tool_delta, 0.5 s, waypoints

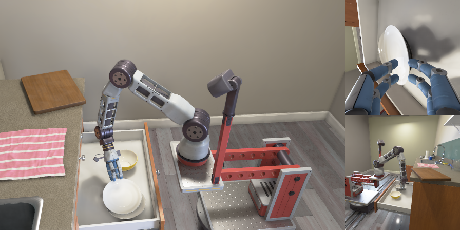R -206 1295 1252, 32 76 -57, -37 65 66, 20, tips 18 -16 147, 18 20 146, -18 19 146, -18 -15 147. Base. Camera 1390, 4 57 82, 100 -7 0

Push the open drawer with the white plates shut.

R501456454491500500496t500500500i500497499m500498500r500500500 B500500500
